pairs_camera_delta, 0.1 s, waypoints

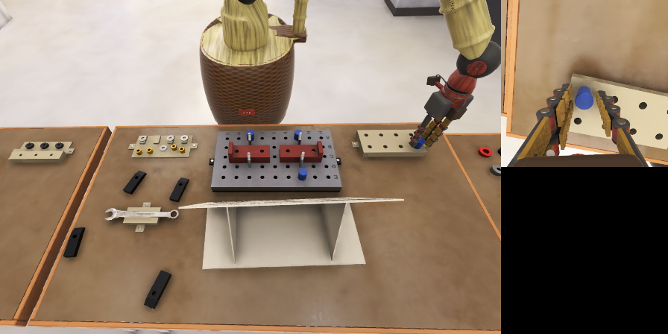R 542 -87 843, 4 59 81, -97 21 -11, 35. Base. Camera 709, -4 -59 -81

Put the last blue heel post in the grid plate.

position x=+0 y=+2 z=+4 rotation rx=+0.0 ry=+0.1 rz=-0.1 | base forward=+0 left=-1 turn_left=-0.1
